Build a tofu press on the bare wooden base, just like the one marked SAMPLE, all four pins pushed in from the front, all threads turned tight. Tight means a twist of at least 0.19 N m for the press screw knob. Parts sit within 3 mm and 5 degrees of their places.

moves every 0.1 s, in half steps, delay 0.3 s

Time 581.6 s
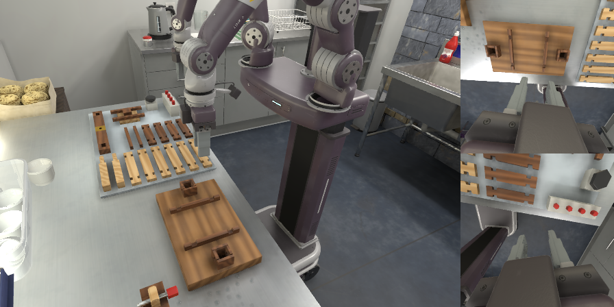C535 R459626546501600500424501565042e488506538 L484609402500600499477501597037e532506424

R525538400498446501500 L486508530503532501500
R525538400498446501500 L486510530503532501500
R526538399497444499500 L487510532500532500500
R526538401497444499500 L487508532500532500500
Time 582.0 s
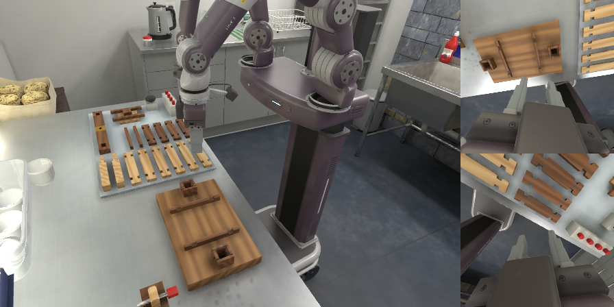C535 R464635525501600500405501532042e483510525 L481611408500600500502500600037e529507427

R526538401498444501500 L486508530501532502500
R526538401498446501500 L484508531501534502500
R523542405498448501500 L484510531500532500500
R517556426498460501500 L487510532500532500500
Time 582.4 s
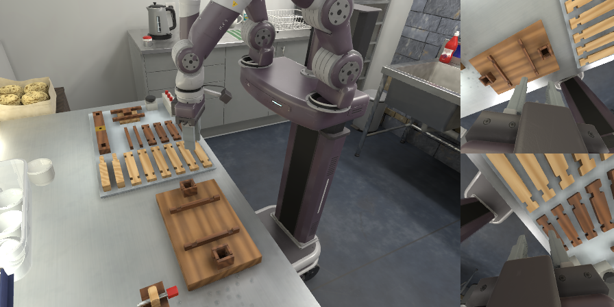C535 R470644504501600500400501490042e480517508 L477613415500600500527500596037e526509430

R510566449498472501500e513570464 L487508532500532500500e493504507
R505558474497486499500e513564487 L488506526503526501500e493502507
R501544490e507530500 L491504520502518499500e490508506
R501522497498500501500e507526503 L497500511500510500500e492504503
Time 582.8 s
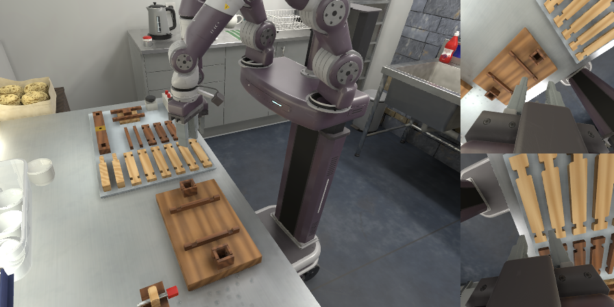C535 R474656488501600500408501461042e481530494 L473616422500600500549500587037e523511433

R500508500e506510501 Le498502501
L503498501
hold
hold
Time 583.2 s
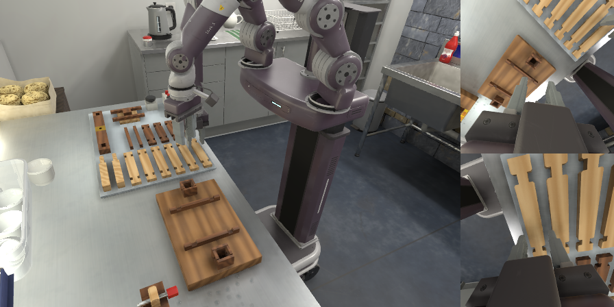C535 R474663487501600500409501460042e482536494 L472616425500600500557500582037e522511434

hold
hold
R503496501
hold
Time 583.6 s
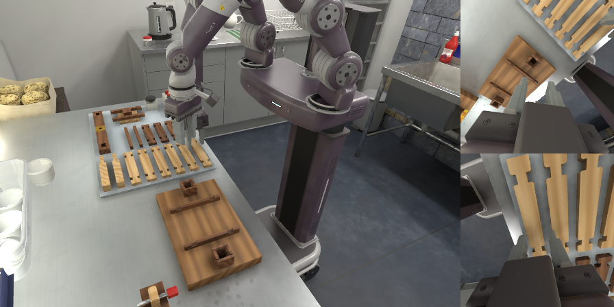C535 R474663487501600500409501460042e482536494 L472616425500600500557500582037e522512434

hold
L503498501
hold
hold
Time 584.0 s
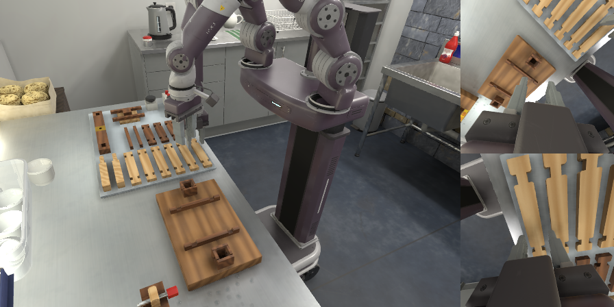C535 R474662487501600500409501460042e482536494 L472616425500600500557500582037e522512434

R505506504 L503498501
R505514508503500501500
R505522508
R503526505
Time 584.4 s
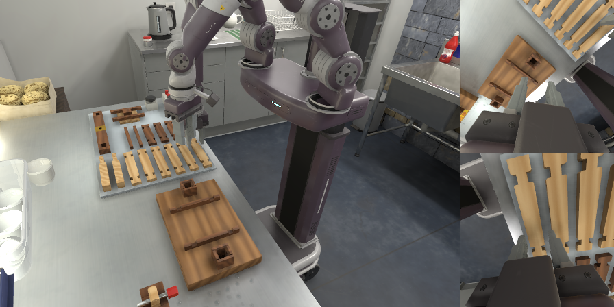C535 R474663487501600500409501460042e482536494 L472616425500600500557500582037e522512434

R502524503
R501516502
R503508501
hold
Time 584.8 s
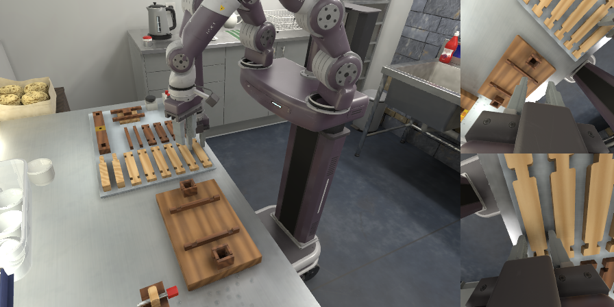C535 R474668489501600501409501460042e480541493 L472616425500600500557500582037e522512434

hold
R503502501500500500460
hold
hold
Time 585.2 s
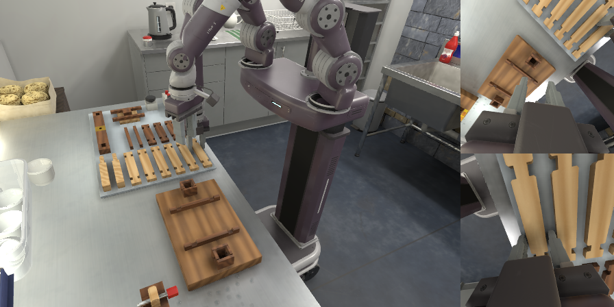C535 R474669489501600501409501459042e480542493 L472616425500600500557500582037e522512434

hold
hold
hold
R503484501
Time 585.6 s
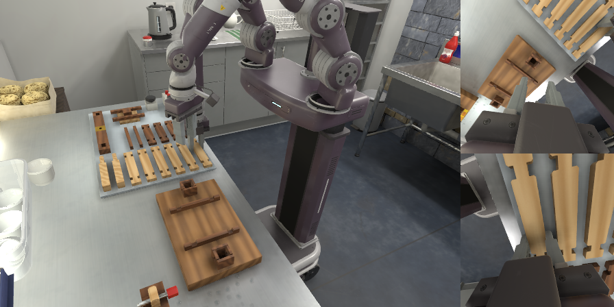C535 R474669489501600501409501459031e480542493 L472616425500600500557500582037e522512434

R501464497499500503500 L503500501
R497446483493494511500 L503500501
R494438468486488518500 L503502501
R490448454479484527500
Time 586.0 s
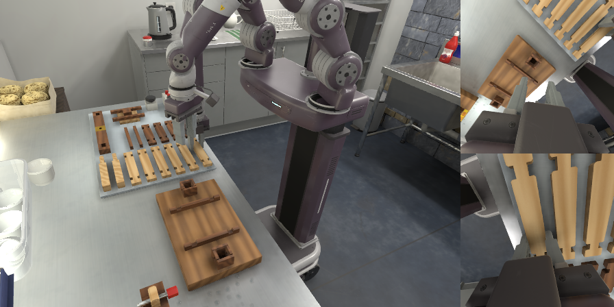C535 R474666489500600500409500459031e481539493 L472617425500600500557500582037e522512434

R487464445476482534500 L504502500
R486470436471480537500
R485468431468480539500 L500504500
R485466431466480540500
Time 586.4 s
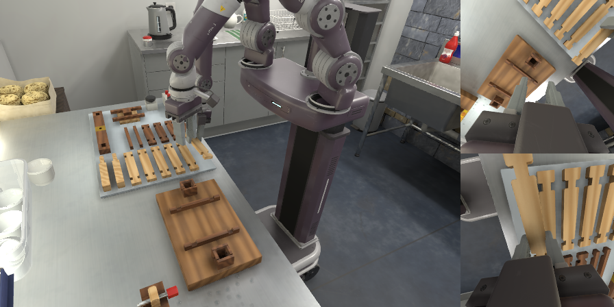C535 R472655479481597486416476451031e493531497 L473617425500600500557500582037e521512434

R488464432466482540500 L503502501
R488462432465482538500 L503502501
R488462432465482538500 L503502501
R488460432463484539500 L501502502
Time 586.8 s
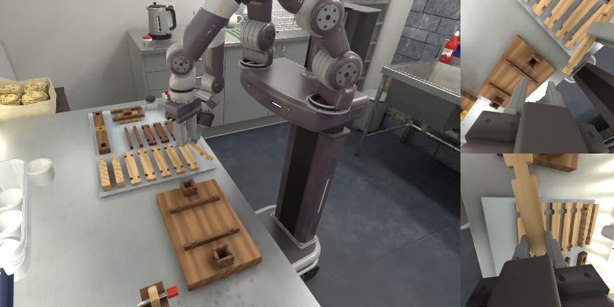C535 R468648465459582460435442450031e499533496 L472618425500600500557500582037e521512434

R488458432462486540500 L500502500
R492458434462486538500e495554473 L502502499e497500499
R492458434461486539500 L503502501
R492458434461488539500e485564457 L501502502e497498499
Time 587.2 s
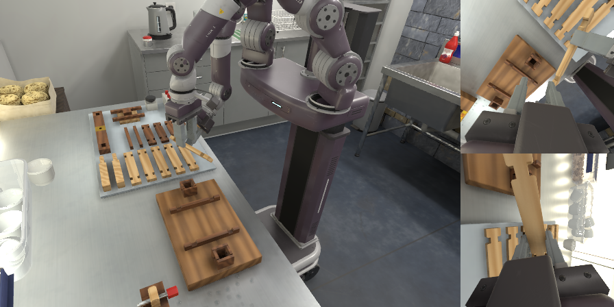C535 R465640450445554436461416463031e502541493 L472619425500600500557500582037e521513434

R492458439462490538500 L501502502
R494464449468492532500e488558465 L503502501e497500499
R498472463473496524500
R500484481485498514500
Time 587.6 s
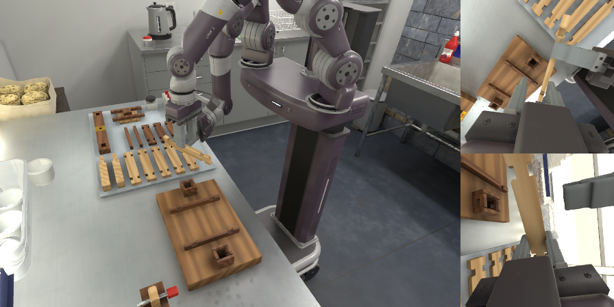C535 R463631435442517420488402487031e500553485 L472620425500600500557500582037e520513434

hold
R501498502498500501500
hold
L500500500
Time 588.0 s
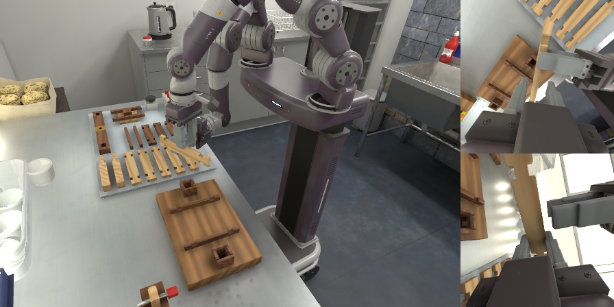C535 R463628430443500418500400499031e499559482 L472620425500600500557500582037e520513434

L498508501
L495518503
L495526503499500503500
L497530502
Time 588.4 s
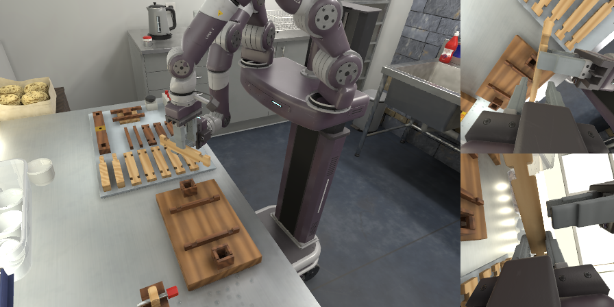C535 R463628430443500418500400500031e499559482 L472621425500600500557500582037e519513434

R503498501 L501528502
L501520502
L503510501
hold
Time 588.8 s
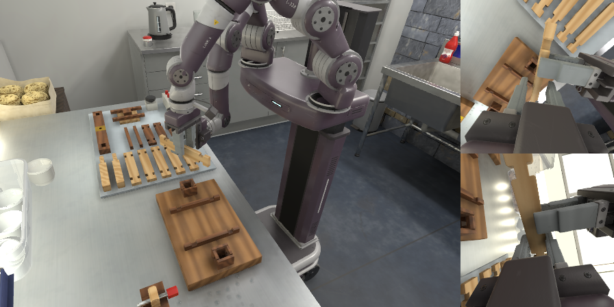C535 R463628430443500418500400500031e499559482 L471627425499600500557500582037e516517433

hold
L501498502500500500463
hold
hold
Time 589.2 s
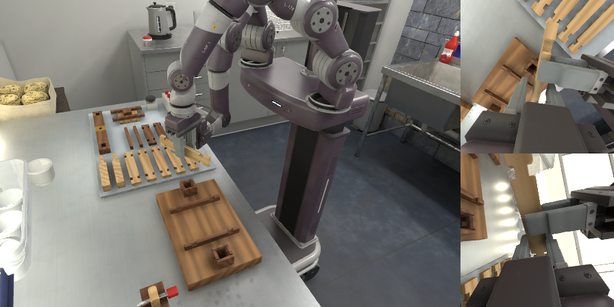C535 R463628430443500418500400500031e499559482 L471629425499600500557500582037e516518433

hold
hold
hold
R501498502500500500511
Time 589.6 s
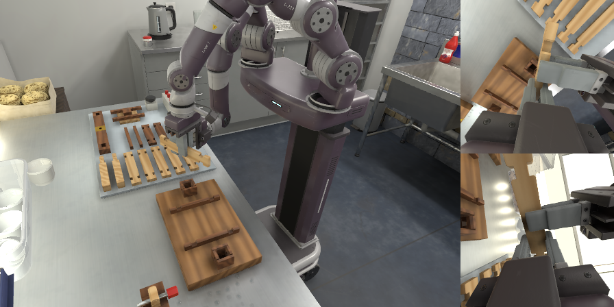C535 R463628430443500418500400500031e499559482 L471629425499600500557500582011e516518433

hold
hold
R503498501
hold
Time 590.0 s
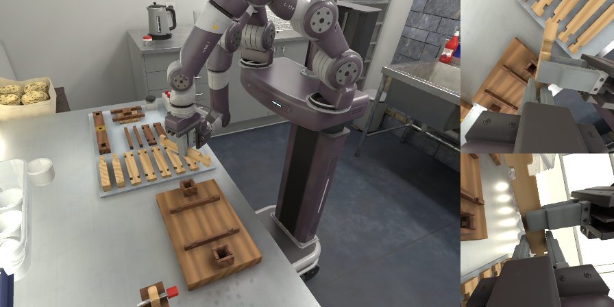C535 R463628430443501418500400500042e499559482 L471629425499600500557500582011e515518433

hold
R506498506
R514498519
R519502535505502497500 L502500496500502500500
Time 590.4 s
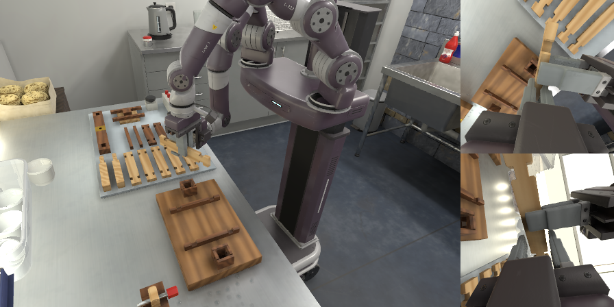C535 R463628430443500418500400500042e499559482 L471629425499600500557500582011e515518433

R514512548517504485500e494468509 L503504486500506500500e498504497
R503522554528508473500 L505510474500510500500e499512484
R496528554535510469500 L504516457500514500500e500516474
R492530552537512465500 L508520448498518501500e499520468
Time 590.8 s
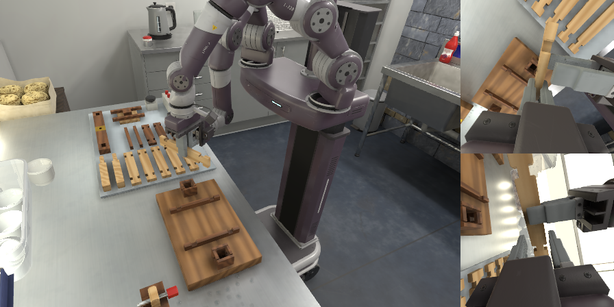C535 R466629437442508419495400494042e499556484 L471629424500600500559500581011e515519432

R492528552536514463500 L508520445498520501500
R493528554536514463500 L506520445498520501500
R493528554536514463500 L504520446498518501500
R494528555535516462500 L507520446500518500500
